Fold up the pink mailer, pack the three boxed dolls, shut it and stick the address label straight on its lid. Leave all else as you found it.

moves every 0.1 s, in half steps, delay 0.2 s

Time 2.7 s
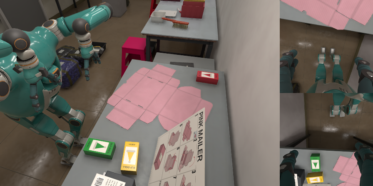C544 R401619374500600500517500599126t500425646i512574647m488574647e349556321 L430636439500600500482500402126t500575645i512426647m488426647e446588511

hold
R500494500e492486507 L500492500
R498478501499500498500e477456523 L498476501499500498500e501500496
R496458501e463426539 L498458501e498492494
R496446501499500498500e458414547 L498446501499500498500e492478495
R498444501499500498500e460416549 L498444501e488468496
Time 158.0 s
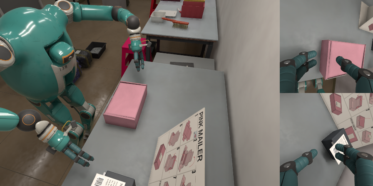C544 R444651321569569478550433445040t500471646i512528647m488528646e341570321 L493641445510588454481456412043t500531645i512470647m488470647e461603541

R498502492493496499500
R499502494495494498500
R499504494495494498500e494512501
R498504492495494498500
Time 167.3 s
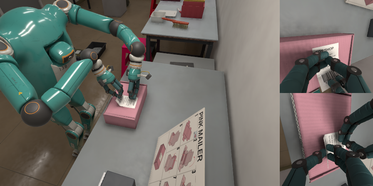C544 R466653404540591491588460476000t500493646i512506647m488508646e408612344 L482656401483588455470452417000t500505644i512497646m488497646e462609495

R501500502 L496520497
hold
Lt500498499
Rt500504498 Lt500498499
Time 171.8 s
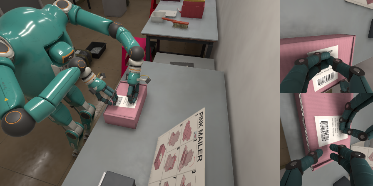C544 R459654391554583486580444479015t500483646i512515647m488515646e392612332 L482657399484588455470452418000t500509643i512499644m488499644e462609494

R502524495 L460500510t500495499i500501500m500502500
Rt500494502 L453502509t500485493i500510495m500510495
Rt500491503 L452504507t500478487i500517491m500517491
Rt500489504 L454506507t500483490i500514493m500514493
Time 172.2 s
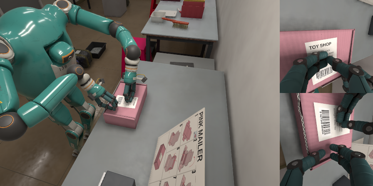C544 R459657389556582486579442479008t500490643i512515647m488515646e390613331 L476656400484588455470452417000t500508644i512495646m488496645e462610497

Rt500488505 L462508497t500491495i500508496m500508496
Rt500487506 L473512487t500497499i500502499m500502499
Rt500485506 L488516482t500503502i500497502m500497502
Rt500484506 L503520480t500503501i500497502m500496502
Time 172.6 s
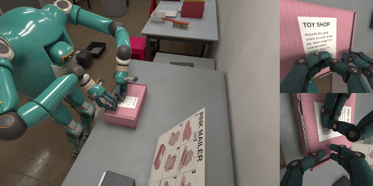C544 R459657389556582486579442479008t500490642i512515647m488515646e390613331 L466657401484588455470452417000t500503642i512499644m488499644e462612501

Rt500484506 L526520481
Rt500483506 L549518481t500501500i500496502
Rt500482506 L561514483
Rt500480506 L564514489
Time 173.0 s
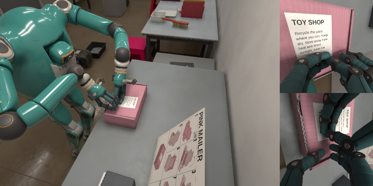C544 R459657389556581486579442479009t500489643i512515647m488515646e390613331 L467658397483588455470452418000t500508643i512501643m488501643e461611495

Rt500479506 L561514495i500494503
Rt500478506 L554514508502498499500
Rt500477506 L540514529i500493503
Rt500476506 L528514549t500501500
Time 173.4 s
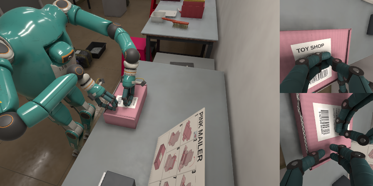C544 R459657389556581486579442479010t500488644i512515647m488515646e390613331 L478658395483587454470451418000t500508644i512501643m488501643e461609490

Rt500476506 L506516549m500493503
Rt500476506 L485516540e504522546
Rt500476506 L465516528
Rt500476506 L452518521
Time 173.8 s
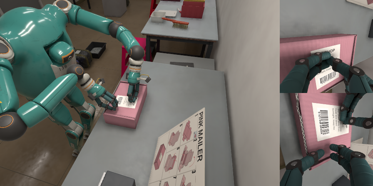C544 R460656389556581486579442479011t500487644i512515647m488515646e390613331 L481658403484587454470451418000t500509643i512501643m488501643e462611499

Rt500475506 L444518518
L445516516
L456506512
L470496507
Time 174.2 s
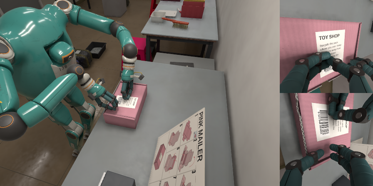C544 R460656389556581486579442479012t500486644i512515647m488515646e390613331 L473658407485587454470452418000t500509643i512501643m488501643e462613505

L486496503
Rt500475506 L498498501
Lt500491496i500505498m500505498
Lt500481491i500512494m500513494
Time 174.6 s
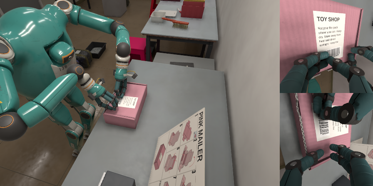C544 R460656389556581486579442479012t500486644i512515647m488515646e390613331 L466657408484588455470452417000t500509643i512497645m488496645e463613508

Lt500479488i500516491m500516491
Lt500487493i500510495m500510495
L503502496t500495498i500505498m500505498
L502502495t500501501i500500501m500500501
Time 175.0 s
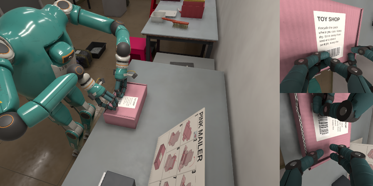C544 R460656389557581486579442479013t500485644i512515647m488515646e390613331 L466657409484588455470452417000t500503641i512499644m488499644e463613508

Lt500505502i500497502m500497501
hold
hold
hold
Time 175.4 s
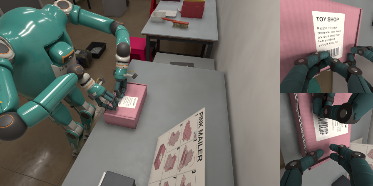C544 R460656389557581486579442479013t500485644i512515647m488515646e390612331 L466657408484588455470452417000t500505643i512497646m488497646e463613507

R496498497t500467503i500509500m500508500 L505476504t500502501i500496501m500498501
R493474495t500457500i500517500m500517500 L509450513t500510502i500488502m500490502
R489460483t500459498 L516440530t500518502i500480501m500481501
R486458469500500504500t500471496 L521448548499500503500t500519501i500480500m500480500
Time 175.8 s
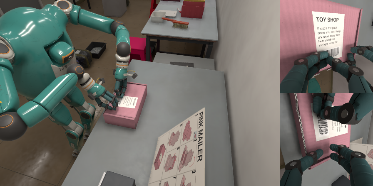C544 R460655389556582486579442479019t500480646i512517647m488517646e391612331 L466655409484588455470452417000t500508644i512496646m488495646e463612508

R485456454501500506500t500488497m500504500 L526452558t500512500
R485454447503500505500t500513501 L529456559
R485454442503500505500t500524502 L529456559t500501500i500498500
R486460444t500523502 L526458554
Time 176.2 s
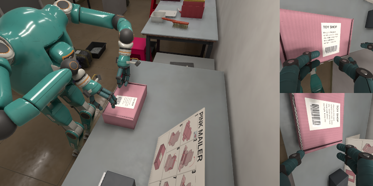C544 R456644380553583486581445479074t500441643i512532647m488532646e383600325 L472641420484588455470452418036t500528645i512474647m488475647e465605519

R493476465 L515474533
R499494489501500502500t500506500 L506494511t500499500i500501500m500501500
hold
hold
